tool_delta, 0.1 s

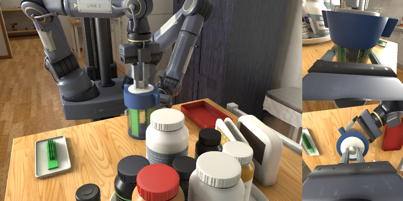R -36 265 714, 0 100 0, 92 0 39, 20. L -37 378 714, -49 12 -86, -87 0 49, 98. Base. Camera 443, -1 41 91, 100 2 0

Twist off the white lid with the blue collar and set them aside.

R501501498500500470480 L500500500500500500490 B500500500
